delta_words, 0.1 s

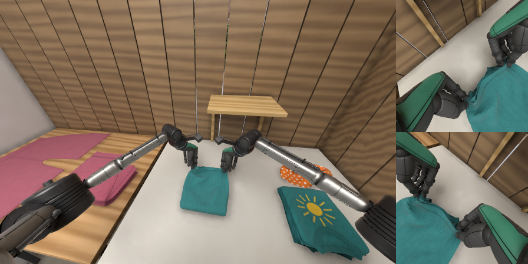R 114 474 420, -19 95 -26, -9 25 96, 0, tips 16 42 124, 22 54 127, 3 50 125, -12 47 122, -28 49 109. L -28 474 448, 10 95 -31, -40 -24 -88, 0, tips 15 -38 124, 22 -51 126, 5 -47 123, -13 -47 122, -28 -49 109. Base. Camera 1342, -1 54 84, 100 2 0

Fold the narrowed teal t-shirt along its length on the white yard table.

R down 12 away 2 tipnear 2 cw 1 tipright 1t505538477i497475488m502490494r500501500l500501500 L left 1 down 11 away 3 tipnear 2 tipright 2t505462479i497525488m500506497r500499500l500499500
